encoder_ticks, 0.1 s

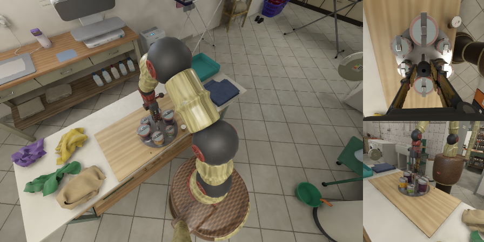R joints 2 16 35 94 0 35 -97, 566 -20 192, 0 0 -100, -100 -8 0, 37. Torso joints 330. Camera 33 149 1007, 42 -31 -85, -59 -80 0
2073,2225,2451,3116,2049,2448,946,37,330

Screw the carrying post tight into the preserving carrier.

2072,2226,2451,3115,2050,2448,1253,27,330
